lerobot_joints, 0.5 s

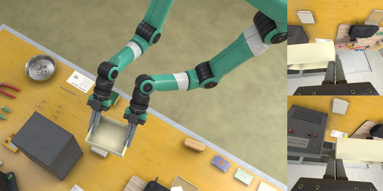R joints -7 27 74 17 -52 -22, 571 -74 990, 70 32 -64, -41 91 0, 2. L joints -32 27 75 141 76 -123, 506 60 990, 67 30 -68, -42 91 0, 2. Torso joints 396. Base. Camera 750 398 2228, -31 -32 -90, -72 69 0
{"right_j1.pos": -6.8, "right_j2.pos": 26.7, "right_j3.pos": 73.5, "right_j4.pos": 17.3, "right_j5.pos": -52.5, "right_j6.pos": -22.0, "right_grip.pos": 3, "left_j1.pos": -31.7, "left_j2.pos": 27.1, "left_j3.pos": 75.5, "left_j4.pos": 141.1, "left_j5.pos": 75.6, "left_j6.pos": -122.9, "left_grip.pos": 3, "t1.pos": 396.2, "forward.pos": 0.0, "left.pos": 0.0, "turn_left.pos": 0.0}

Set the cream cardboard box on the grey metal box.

{"right_j1.pos": -4.7, "right_j2.pos": 43.7, "right_j3.pos": 54.0, "right_j4.pos": 16.2, "right_j5.pos": -48.9, "right_j6.pos": -20.6, "right_grip.pos": 0, "left_j1.pos": -27.0, "left_j2.pos": 45.7, "left_j3.pos": 53.0, "left_j4.pos": 144.6, "left_j5.pos": 67.8, "left_j6.pos": -128.0, "left_grip.pos": 0, "t1.pos": 396.1, "forward.pos": 0.0, "left.pos": 0.0, "turn_left.pos": 0.0}
